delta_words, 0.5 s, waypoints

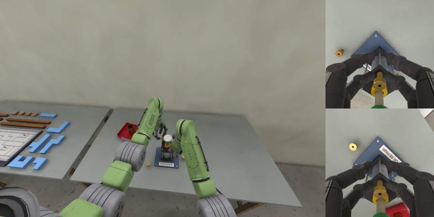R 83 668 378, -8 99 9, -78 0 -63, 20, tips 18 -18 147, 18 18 147, -18 18 146, -18 -18 146. L -21 669 506, 8 99 -9, 78 -1 63, 17, tips 19 17 147, 18 -16 147, -18 -17 146, -18 16 146. Base. Camera 845, 0 64 76, 100 0 0

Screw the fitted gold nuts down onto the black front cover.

R right 1 away 11 tipaway 0 close 6t500501500i500499500m500498500r500502500 L left 1 near 10 tipaway 0 open 1t500500500i500499500m500500500r500501500 B500500500
